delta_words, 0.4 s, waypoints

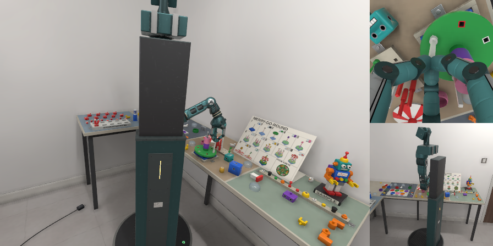R 241 454 1075, 1 100 0, -90 1 43, 0, tips 0 -7 152, 6 3 151, -6 4 152. Base. Camera 1391, 3 32 95, 100 -9 0

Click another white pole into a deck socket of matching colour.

R right 2 down 16 near 1 tipaway 0t500506497i494496497m508496496 B500500500
